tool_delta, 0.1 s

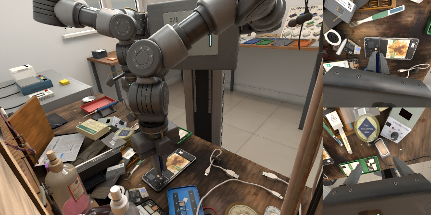R -120 333 637, 0 100 0, -69 0 73, 88. L -47 382 381, 0 100 0, 85 0 53, 8. Base. Camera 425, -5 47 88, 99 11 0

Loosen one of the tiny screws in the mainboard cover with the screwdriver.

R500500500 L500500502500500462492 B500500500
